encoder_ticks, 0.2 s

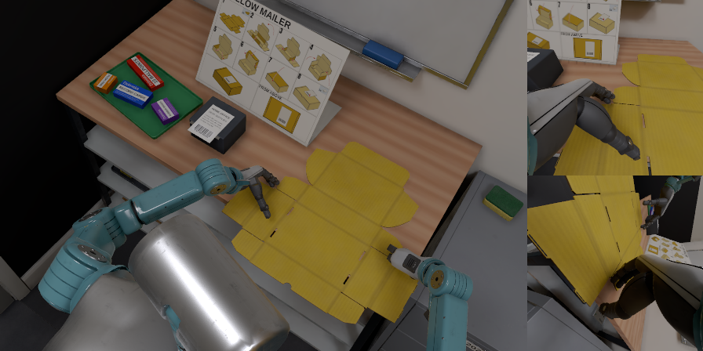R joints 52 32 -38 74 69 -57 -84, 641 -217 780, 53 -9 -84, 5 100 -7, 46, tips 15 17 124, 21 78 125, 4 77 125. L joints 38 32 -33 96 35 -60 73, 593 167 793, 10 -63 -77, -90 -39 20, 96, tips 15 12 123, 21 -106 124, 4 -105 126. Torso joints 242. Base. Camera -50 -183 1991, 48 28 -83, 56 -83 4
2636,2411,1616,2893,2834,1402,1094,46,15,17,124,21,78,125,4,77,125,2481,2417,1671,3144,2447,1366,2882,96,15,12,123,21,-106,124,4,-105,126,242,0,0,2048

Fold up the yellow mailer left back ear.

2645,2428,1619,2934,2826,1372,1139,46,15,17,124,21,76,125,4,78,125,2503,2421,1677,3156,2471,1332,2879,96,15,12,123,21,-106,124,3,-108,125,242,0,0,2048
